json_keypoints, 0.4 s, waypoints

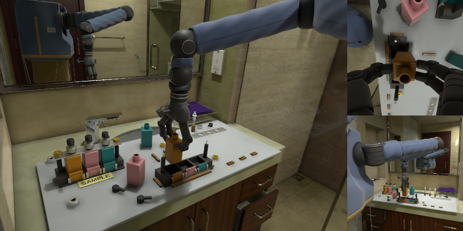R 718 -281 942, 5 -1 -100, 99 -15 5, 45, tips 0 -36 160, 15 31 160, -15 31 160. Base. Camera 192 242 1348, 67 -65 -37, -68 -73 6
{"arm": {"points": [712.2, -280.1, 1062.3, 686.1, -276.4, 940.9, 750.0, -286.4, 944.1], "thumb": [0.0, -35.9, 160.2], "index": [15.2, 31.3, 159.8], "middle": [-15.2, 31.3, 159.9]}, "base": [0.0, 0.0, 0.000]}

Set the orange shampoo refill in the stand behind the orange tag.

{"arm": {"points": [691.8, -260.1, 1055.7, 671.7, -256.9, 934.8, 721.5, -264.5, 936.8], "thumb": [0.0, -26.4, 156.0], "index": [15.2, 23.5, 157.1], "middle": [-15.2, 24.3, 157.1]}, "base": [0.0, 0.1, 0.001]}
